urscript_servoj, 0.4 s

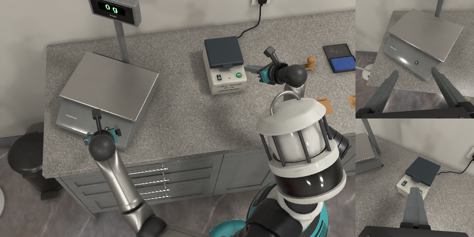R joints 8 16 45 139 27 -107 172, 352 -413 212, 73 -22 -65, -30 -95 -1, 0. L joints 54 14 -23 79 -140 86 -10, 604 82 203, 51 -36 -78, -57 -82 0, 80. Torso joints 366. Camera 93 346 1250, 29 -38 -88, -80 -60 -1
servoj([0.1442, 0.2730, 0.7907, 2.4208, 0.4772, -1.8690, 3.0083]) # right
rq_move(255) # right
servoj([0.9349, 0.2530, -0.4013, 1.3809, -2.4362, 1.5034, -0.1743]) # left
rq_move(0) # left
set_torso([0.366])

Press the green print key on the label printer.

servoj([0.2767, 0.1508, 0.6658, 2.3145, 0.0711, -1.9676, 3.0137]) # right
servoj([0.9351, 0.2525, -0.4012, 1.3800, -2.4357, 1.5033, -0.1750]) # left
